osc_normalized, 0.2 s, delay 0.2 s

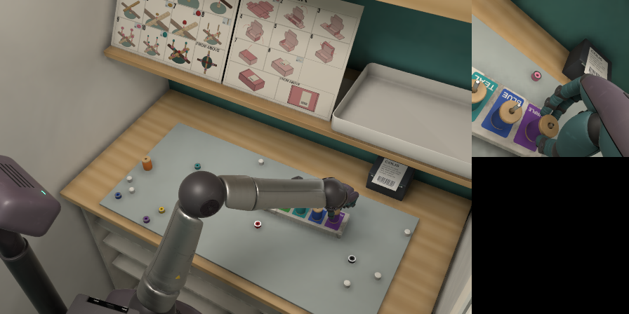R 520 -362 91, 0 0 -100, 98 -21 0, 23, tips 14 27 124, 24 64 125, 6 65 125, -10 43 56, -22 42 51. Base. Camera -416 -421 1277, 65 24 -72, 31 -95 -4

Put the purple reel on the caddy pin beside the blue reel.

[0.000, 0.001, -0.003, 0.000, 0.000, 0.000, 0.84, 0.007, 0.001, 0.006, 0.000, 0.000, 0.000, 0.000, 0.000, 0.000, 0.000, 0.000, 0.000, 0.000, 0.000, 0.000, 0.000, 0.000, 0.000]
